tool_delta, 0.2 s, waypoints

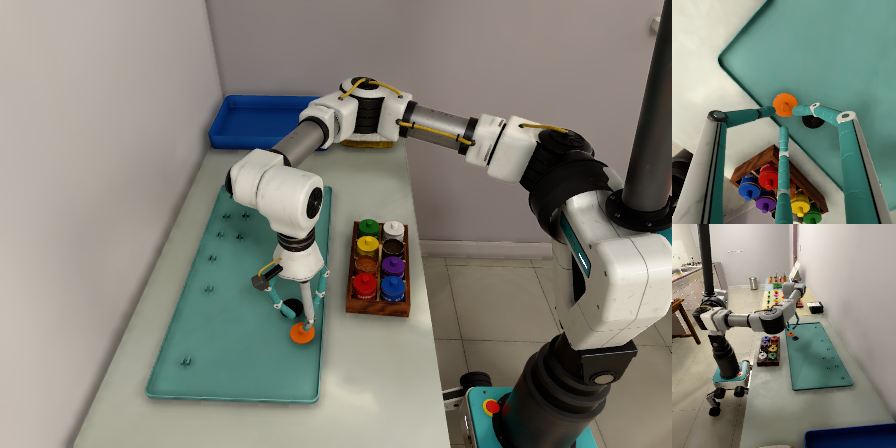R -60 688 503, 0 100 1, -31 -1 95, 30, tips 0 -21 200, 19 11 199, -19 11 199. Base. Camera 753, 0 67 74, 100 0 0

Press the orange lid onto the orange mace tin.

R504499515500501500499t500500500i500500500m501500500 B500500500
